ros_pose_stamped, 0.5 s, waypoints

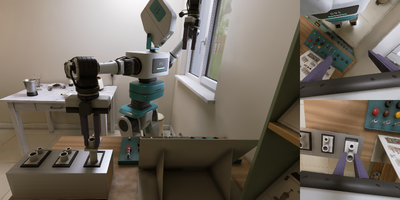R 297 -667 213, 0 0 -100, 78 63 0, 25. L 320 40 546, 0 0 -100, 0 100 0, 128. Base. Camera 720 -933 539, -54 78 -33, 81 59 5
right_pose: {position: {x: 0.2971, y: -0.6670, z: 0.2131}, orientation: {x: -0.431, y: -0.902, z: 0.000, w: 0.001}}
right_gripper: {position: 0.0248}
left_pose: {position: {x: 0.3197, y: 0.0401, z: 0.5457}, orientation: {x: 0.000, y: -1.000, z: 0.000, w: 0.000}}
left_gripper: {position: 0.1280}
base: {forward: 0.0000, left: 0.0000, turn_left: 0.000}

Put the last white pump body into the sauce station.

right_pose: {position: {x: 0.2965, y: -0.6663, z: 0.1618}, orientation: {x: -0.431, y: -0.902, z: -0.001, w: 0.000}}
right_gripper: {position: 0.0000}
base: {forward: -0.0002, left: 0.0000, turn_left: -0.001}
